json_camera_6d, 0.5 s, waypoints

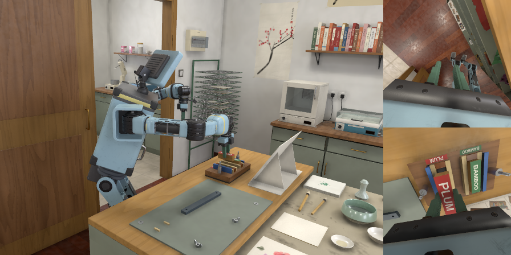R 206 162 1779, 5 95 32, 58 -29 76, 28. L -62 -56 2135, -4 96 26, 10 26 -96, 30. Base. Camera 742, 4 -96 -26
{"right": {"position": [0.206, 0.162, 1.779], "rotation": [-0.810, -0.147, 0.567, 0.583, -0.290, 0.759], "gripper": 0.028}, "left": {"position": [-0.062, -0.056, 2.135], "rotation": [0.994, 0.017, 0.106, 0.098, 0.265, -0.959], "gripper": 0.030}, "base": [0.000, 0.000, 0.000]}

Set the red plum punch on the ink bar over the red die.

{"right": {"position": [0.205, 0.195, 1.789], "rotation": [-0.810, -0.147, 0.567, 0.584, -0.290, 0.759], "gripper": 0.021}, "left": {"position": [-0.063, -0.056, 2.134], "rotation": [0.994, 0.019, 0.107, 0.098, 0.264, -0.959], "gripper": 0.030}, "base": [0.000, 0.000, 0.000]}
